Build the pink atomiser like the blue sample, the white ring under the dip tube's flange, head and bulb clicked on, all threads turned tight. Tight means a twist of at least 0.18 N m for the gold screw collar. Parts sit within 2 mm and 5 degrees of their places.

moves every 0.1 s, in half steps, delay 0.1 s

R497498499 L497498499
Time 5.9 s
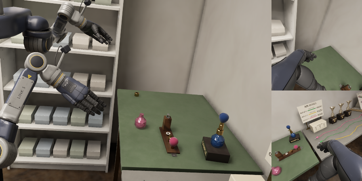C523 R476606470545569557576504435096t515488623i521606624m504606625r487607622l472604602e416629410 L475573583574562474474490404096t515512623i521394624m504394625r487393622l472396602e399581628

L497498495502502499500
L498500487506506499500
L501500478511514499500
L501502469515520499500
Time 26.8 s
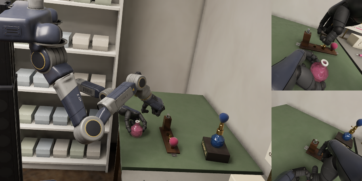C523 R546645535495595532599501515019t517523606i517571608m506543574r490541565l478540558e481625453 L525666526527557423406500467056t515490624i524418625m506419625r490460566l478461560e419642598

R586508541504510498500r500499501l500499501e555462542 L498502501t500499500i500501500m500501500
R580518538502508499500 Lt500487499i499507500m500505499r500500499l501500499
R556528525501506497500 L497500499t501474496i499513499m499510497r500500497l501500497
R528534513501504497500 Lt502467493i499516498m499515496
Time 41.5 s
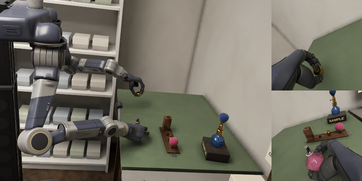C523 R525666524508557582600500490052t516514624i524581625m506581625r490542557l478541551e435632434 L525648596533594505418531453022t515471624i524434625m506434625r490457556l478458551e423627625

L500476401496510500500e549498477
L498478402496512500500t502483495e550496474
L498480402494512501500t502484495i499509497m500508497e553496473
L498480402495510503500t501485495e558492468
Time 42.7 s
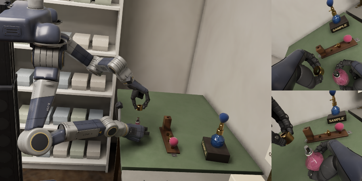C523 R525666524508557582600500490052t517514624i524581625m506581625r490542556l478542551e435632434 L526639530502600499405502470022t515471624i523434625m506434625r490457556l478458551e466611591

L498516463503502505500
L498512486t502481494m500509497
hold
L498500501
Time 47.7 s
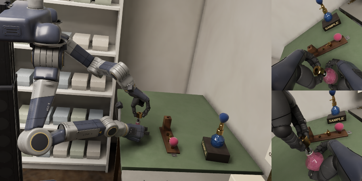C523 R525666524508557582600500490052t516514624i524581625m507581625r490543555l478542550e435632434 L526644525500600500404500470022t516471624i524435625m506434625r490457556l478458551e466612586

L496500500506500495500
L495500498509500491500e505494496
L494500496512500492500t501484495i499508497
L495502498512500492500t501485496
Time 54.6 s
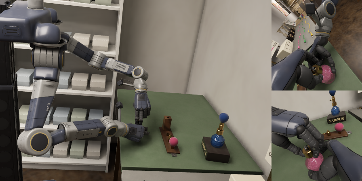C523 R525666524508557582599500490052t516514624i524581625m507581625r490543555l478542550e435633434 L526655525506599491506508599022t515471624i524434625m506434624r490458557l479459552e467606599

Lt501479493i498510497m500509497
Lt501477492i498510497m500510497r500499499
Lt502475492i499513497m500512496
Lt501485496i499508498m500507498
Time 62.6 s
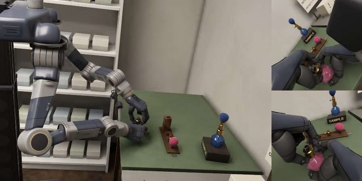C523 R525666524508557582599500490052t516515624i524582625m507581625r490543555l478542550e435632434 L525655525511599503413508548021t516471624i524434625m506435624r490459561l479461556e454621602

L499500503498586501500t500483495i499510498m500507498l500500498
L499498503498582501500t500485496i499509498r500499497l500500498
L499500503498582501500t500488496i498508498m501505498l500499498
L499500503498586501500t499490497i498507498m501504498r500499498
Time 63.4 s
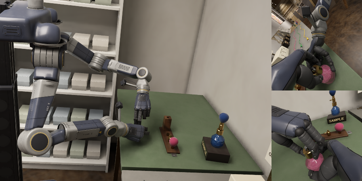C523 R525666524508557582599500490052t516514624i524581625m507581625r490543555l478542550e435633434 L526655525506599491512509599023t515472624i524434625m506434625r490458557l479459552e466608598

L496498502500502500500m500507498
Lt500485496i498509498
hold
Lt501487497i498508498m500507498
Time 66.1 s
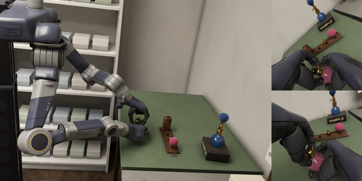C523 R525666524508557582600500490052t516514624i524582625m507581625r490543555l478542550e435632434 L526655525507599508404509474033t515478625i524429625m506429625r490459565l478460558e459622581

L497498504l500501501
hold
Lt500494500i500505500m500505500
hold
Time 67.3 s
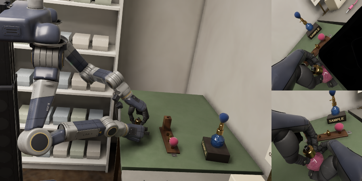C523 R525666524508557582599500490052t516515624i524582625m506581625r490543555l478542550e435633434 L525655525510599506403508524021t516471624i524434625m506435624r490460563l479461557e455624594

L499500503497594499500r500500497l500500498
L497500504497590499500t501478493i499512497m500510497l500500498
L499500503498586501500t501480494m500509497r500499497l500499498
L499500503498586501500t500482494i499511497l500499498
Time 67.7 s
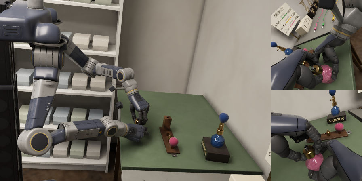C523 R525666524508557582599500490052t516514624i524581625m506581625r490543555l478542550e435632434 L525655525511599498443508582021t515471624i524434625m506435624r490460559l479461554e455619605

L499500503498588501500t500484495i498510497m500508497
L498500501498590501500t500487496i498509498m500507498r499499499l500499499
L497498499498566501500l500499499
L497498499498528501500t500487497i499508498m500506498r500499499
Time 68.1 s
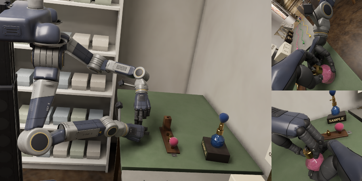C523 R525666524508557582599500490052t516514624i524581625m506581625r490543555l478542550e435633434 L526655525507599491505508600022t515471624i524434625m506435625r490459557l479459552e464610599

Lr500498499l500499499
Lt500487497i499507498
Lt500488497i499506498m501504498
Lt500495498i500503499m500502499r500501500
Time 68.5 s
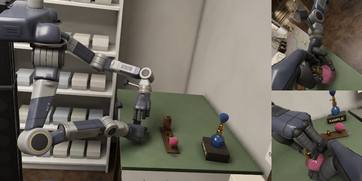C523 R525666524508557582600500490052t516514624i524581625m506581625r490543555l478542550e435633434 L526655525505599490517509598022t514472624i524435625m506435625r490458556l478458551e466608596

L498498501500498500500t500501500i500499500m499500500
L496500502502470499500t500502500i500498500m499499500
L496500502502432499500t500503500i500497500m500497500e459534553
L496500502499412498500t501503500i500496500m500496500e446550545
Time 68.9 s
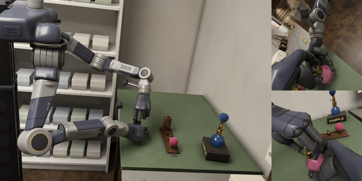C523 R525666524508557582600500490052t516514624i524581625m506581625r490543555l478542550e435632434 L526655525506599491508508599025t514474624i524433625m505434625r490458556l478458551e465610598

L496498500497412499500
L496496497497414499500m500498500
L498498496500414500500t500501500m501499500r500502503l500502503
L499500498500412500500r500501506l500501503
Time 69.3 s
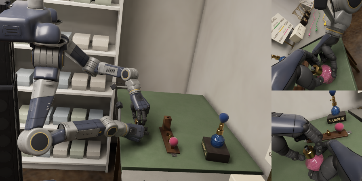C523 R525666524508557582600500490052t516514624i524581625m506581625r490543555l478542550e435632434 L525655525511599497439509579032t515476624i524429625m505430625r490459556l478458551e454621604

L499500498500408500500r500501505l501502506
L499498498502400499500l501501503
Rt501532492 L499500498502392499500r500499504l500500502
L502500499502388499500l500500502
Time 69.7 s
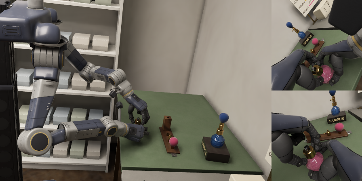C523 R525666524508557582600500490052t516514624i524581625m506581625r490543555l478542550e435632434 L525655525510599505402509519032t515477624i524429625m506430625r490460562l479460556e455625590

L500500500502406499500
L497498499503450501500r500500502
L496498502503484501500l500500502
L497500504r500501501e506492499
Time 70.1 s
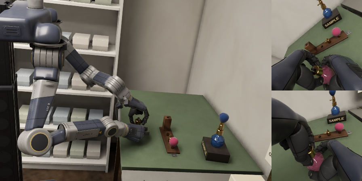C523 R525666524508557582600500490052t516514624i524581625m506581625r490543555l478542550e435633434 L526655524506599510406509467033t515477624i524429625m506430625r490459565l478460558e458623578

hold
Ll501501501
Lt500496500i500505500m500504500
hold
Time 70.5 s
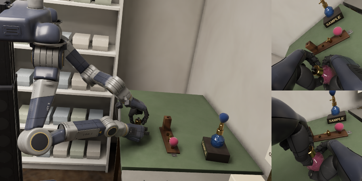C523 R525666524508557582600500490052t516514624i524581625m506581625r490543555l478542550e435632434 L526655525506599510406509466032t515477624i524429625m506430625r490460566l479461560e459622578

L498498501500502500500t500496500i500505500m500504500
Lt500499500i499501500m501500500
L499500503500518500500t501486496i499506498m500505498r500500498l500500498
L497500504500560500500t503475491i498512496m499510495r500500497l500500497
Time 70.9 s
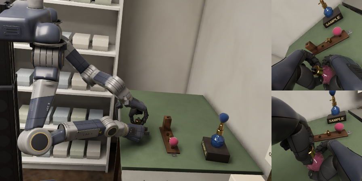C523 R525666524508557582600500490052t516514624i524581625m506581625r490543555l478542550e435632434 L526655525506599510406509469026t515475624i524434625m507433625r490460566l479461560e459622580

L495500504498594501500t502480494i499509497m499508497l501500497e467522589
L498500505498608501500t502479493i499510497m500509497r500500497l501499497
L497498504500608500500t501477492i498513496m500510496r500500497
L497498504499600498500t502474491i498514496m500511496l500500498e497478568
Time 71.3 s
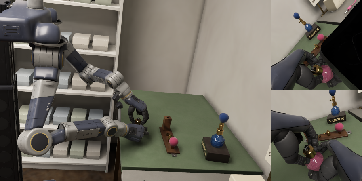C523 R525666524508557582599500490052t516514624i524581625m506581625r490543555l478542550e435632434 L525655525510599504407508536022t516471623i524434625m506435624r490460562l479461556e453625597

L499500503497592499500t502473490i498515495m499512495r500500497l500500498
L499500503498588501500m500513495l500500498
L499500503498586501500t502475492i498514496m500512496r500500497l500499498
L499500503498586501500t501479493i498512496m500510496r500499498l500499498
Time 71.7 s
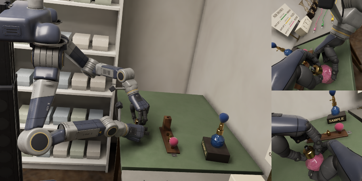C523 R525666524508557582599500490052t516514624i524581625m506581625r490543555l478542550e435632434 L525655525511599498445508583021t515471624i524435625m506435624r491460560l479460554e455619605

L499500503498590501500t501481494i498511497m500509497
L499500503498590501500t500485496i498509498m500507498r499499499l500499498
L498498501498560501500t500487496i498508498r499499499
Lt500488497m500506498l500499499
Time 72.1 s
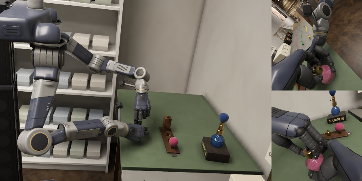C523 R525666524508557582600500490052t516514624i524581625m506581625r490543555l478542550e435633434 L526655525506599490513509599022t515472624i524435625m506435625r490459557l479459552e466609596

L498498501499504498500t501489497i499507498r500499499
Lr500499499
L498498501500500500500t501487497
Lt500489497i499506498m500505498
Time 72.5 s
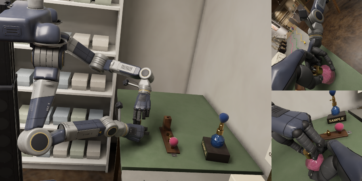C523 R525666524508557582600500490052t516514624i524581626m506581625r490543555l478542550e435633434 L526655525506599490518509598022t515472624i524435625m506435625r490458556l478458551e466609596

Lt500496499i499502499m500502499
L496500502500494500500t500501500i500499500m500499500
L496500502502462499500t500502500i500498500m500498500
L496500502502426499500t500503500i500497500m500497500
Rt502532492 L496500500500412500500t500503500i500497500m500497500e446552536
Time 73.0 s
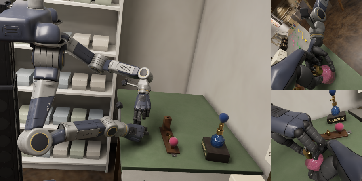C523 R525666524508557582600500490052t516514624i524581626m506581625r490543555l478542550e435632434 L526655525507599491505508600026t514474624i524433625m506433625r490458556l478458551e464611599

L497498499497412499500i500498500
L497498499497414499500m500499500
L496498497500414500500i500499500r500501502l500501501
L498498496500412500500t501501500m500499500r500502506l501502505
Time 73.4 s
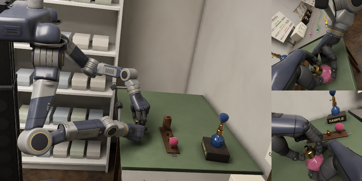C523 R525666524508557582600500490052t516514624i524581626m506581625r490543555l478542550e435632434 L525655525511599497443509582031t514476624i524430625m506430625r490458556l478458551e454621604

L499500498500406500500r500500505l500501504
L500500500502398499500r500501504l500501503
L500500500502392499500r500500502l501502503
L499500498503390501500r500500502l501502503e540480402
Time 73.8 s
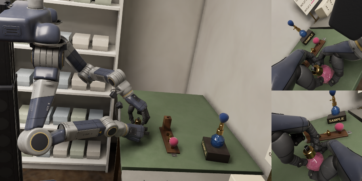C523 R525666524508557582600500490052t516514624i524581626m506581625r490543555l478542550e435632434 L526655525510599504404509525033t515477624i524430625m506429625r490459561l478460555e452626593

L499498498503414501500r500500502
L497498499502458499500r500500502
L496500502502488499500r500500502l500499501
Lr500500502
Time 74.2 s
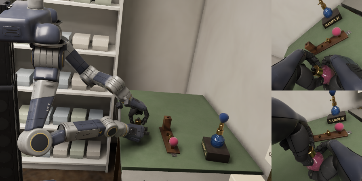C523 R525666524508557582600500490052t516514624i525581626m506581625r490543555l478542550e435633434 L526655524506599509406509467033t515477624i524430625m506429625r490460564l479462558e458623578

Ll500499501
Ll500500501
hold
L499500503
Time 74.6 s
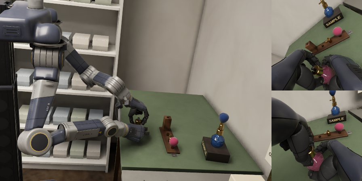C523 R525666524508557582600500490052t516514624i525581626m506581625r490543555l478542550e435633434 L526655525506599510406509466033t515477624i524430625m506429625r490460566l479461559e458623578

hold
L498500501
hold
L498500501
Lt500497500i500504500m500504500
Lt500496500
L498498501500502500500i500505500m500504500
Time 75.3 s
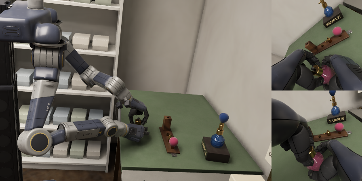C523 R525666524508557582600500490052t516514624i525581626m506581625r490543555l478542550e435633434 L526655525506599510406509466030t515476624i524431625m506431625r490460566l479461559e458623578

Lt500499500m500503500
L498498501500508500500t501490498i499504499m500504499r500500499l500500499
L497500504500546500500t502475492i498511497m499510496r500500497l501499498
L497500504500588500500t502473491i498512496m499511495l501499497e470520581
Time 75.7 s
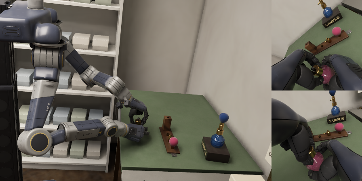C523 R525666524508557582600500490052t516514624i525581626m506581625r490543555l478542550e435633434 L526655525506599510405509469025t515474624i524434625m506434625r490460566l478461559e458623578

L495500504500606500500t502473491i498514496m499512495r500500497
L497500504500608500500t502473490i498515495m500513495r500500497l501500498
L497498504498602501500t502472490i498516495r500500497l500500498e493484570
L499500503498594501500t501474490i498515495r500500497l500500498
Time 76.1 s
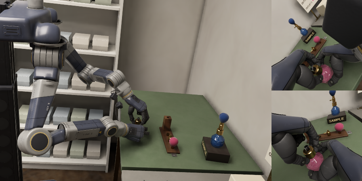C523 R525666524509557582599500490052t517514624i524581626m506581625r490543555l478542550e435632434 L525656525511599504409508540021t516471624i524435625m505436624r490460562l479460556e452626595

L499500503498588501500t501478493i498512497m500511496r500500497l500500498
L499500503498586501500t500482494i498510497m500508497l500499498
L499500503498586501500t500487496i499507498m500506498r500499497l500499498
L499500503498590501500t500490497i499506498m500505498l500499498
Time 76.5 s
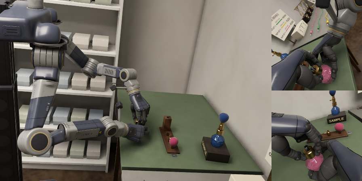C523 R525666524509557582599500490052t517514624i524581626m506581625r490543555l478542550e435633434 L526656525510599496461508592022t515472624i524435625m506435625r490460559l479460553e458617603

L499500503498594501500t500491498m500504499l500499498
L498498501497572499500t500490498i499507498m500506498r499499499
L497498499497532499500t500485496i499510497m500508497
L498498501t501481494i499510497m500509496r499498499
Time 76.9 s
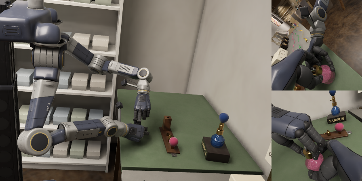C523 R525666524508557582600500490052t517514624i525581626m506581625r490543555l478542550e435633434 L526656525506599490514509599023t515472624i524435625m506435625r490459557l478459551e465610596

Li499510497m500509497
hold
Lt501482495
Rt500532492i497483497m500485497
L498496501
Lt500484496i498509498m500508497
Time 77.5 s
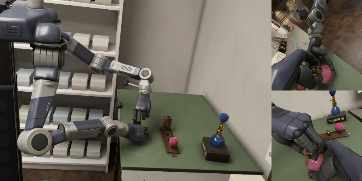C523 R525666524508557582600500490052t516514624i524581625m507581625r490543555l478542550e435633434 L526656525506599490517509598022t515472624i525435625m506435625r489457556l478459551e466610595

Lt500485496
Lt500486496i498508498m500507497
Lt500487497m500506498
Lt500491498i499505499m500504499
Lt500497500i500501500m500501500
L496498502500490500500t500501500i500499500m500499500
L496500502502456499500t500502500i500498500m500498500e473522537
L496500500502422499500t500503500i500497500m500497500e451544547
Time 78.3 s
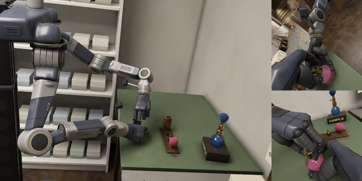C523 R525666524508557582600500490052t516514624i524581625m507581625r490543555l478542550e435633434 L526655525506599491510509599025t515474625i524434626m506434626r489457556l478459551e465610596

L496500500500410500500t500504500i500496500m500496500e443558529
L496498500498410501500t500503500
L497498499498412501500
L498498496500412500500r500500503l501502503
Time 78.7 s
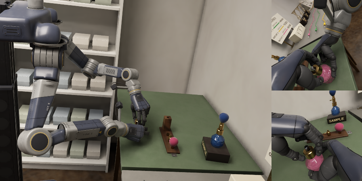C523 R525666524508557582600500490052t516514624i524581625m507581625r490543555l478542550e435632434 L525656525510599497440508579033t515477624i524430626m506430626r489457556l478459551e453622603

L498498496501410497500r500501504l501502505
L499500498502404499500r500502507l500501504
L499500498500396500500l500501502
L499500498502390499500r500500503l500500502
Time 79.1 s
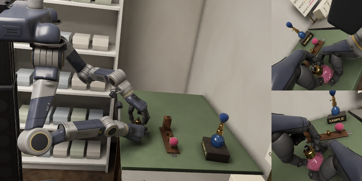C523 R525666524508557582600500490052t516514624i524581625m507581625r490543555l478542550e435633434 L526655525510599504402509519033t515478624i524429626m506430626r490459562l478460555e452627591

L500502500503392501500r500500502e541474403
L499500498503426501500r500500502
L497498499502470499500r500501503l501500502
Lr500500502
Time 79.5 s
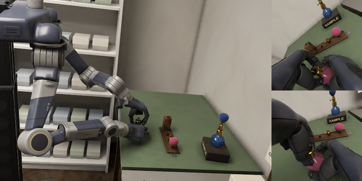C523 R525666524508557582600500490052t516514624i524581625m507581625r490543555l478542550e435633434 L526655524507599509406509466033t515478624i524429626m506430626r490459565l478461557e457624577

Lr500501501
Ll500500501
Ll500500501
L498500501
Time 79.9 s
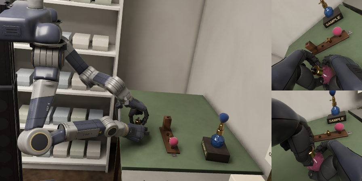C523 R525666524508557582600500490052t516514624i524581625m507581625r490543555l478542550e435632434 L526655525506599510406509466033t515478624i524429626m506430626r490460566l478461559e458624577

hold
L499500503
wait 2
Lt500497500i499504500m500503500
Lt500494500i499506500m500506500
hold
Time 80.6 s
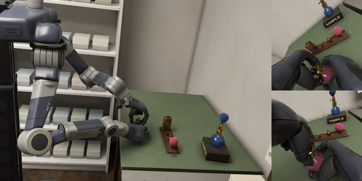C523 R525666524508557582600500490052t516514624i524581625m507581625r490543555l478542550e435632434 L526655525506599510406509466029t515476625i524432626m506432626r490460566l478461559e457624577

L498500501500508500500t500499500i500501500m500501500
L496500502500546500500t501492498i500503499m500502499r500499499l500500499
L497500504501588502500t502485496i499507498m500505497r500500497l501500497
L496500506500608500500t501482494i499508497m500507496e468516591
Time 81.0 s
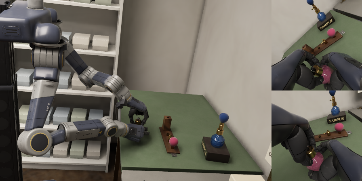C523 R525666524508557582600500490052t516514624i524581625m507581625r490543555l478542550e435633434 L526656525508599508400508500024t516473624i524434626m506435625r490460565l478461558e454627586

L497500504499610498500t500482495i499509497m500507497r500500497
L497498504499602498500t500481494i499511496m500507497r500500497l501499498
L497498504498592501500t500478493i498513496m500510497l501499498
L499498503498590501500t501477492m500510496r500500497l500500498
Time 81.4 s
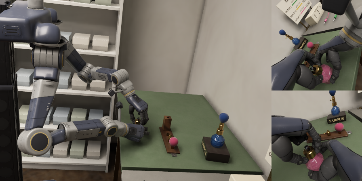C523 R525666524508557582599500490052t516514624i524581625m507581625r490543555l478542550e435633434 L526656525511599501423508563022t516472624i524434625m506435624r490460562l479460556e451626598

L499498503498588501500r500500497l500500498
L499498503498588501500t501478493l500500498
L499498503498592501500t501479493i499513496r500499497l500499498
L499498503498594501500t500481494i499512497m499509497l500499498
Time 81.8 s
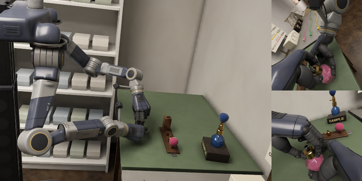C523 R525666524508557582599500490052t516514624i524581625m507581625r490543555l478542550e435633434 L526656525509599494478508597022t515471624i523434625m506435624r490460559l479460553e457618602

L498496501497568499500t500482494m499508497
L497496499497530499500t500483495i499511497r500499499l500499499
Lt500488497i499509498m500506498l500499499
Lt499491498i499507498m500504499r500499499
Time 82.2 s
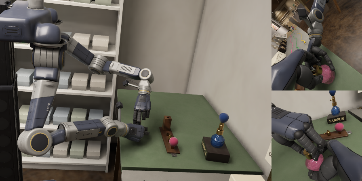C523 R525666524508557582600500490052t516514624i524581625m507581625r490543555l478542550e435633434 L526656525506599490517509598022t515472624i524434625m506435625r490459557l478458551e465611595

Lt499491498i499506498m500503499r500499499
Lt499491498
Li499505499r499498499
L496496502
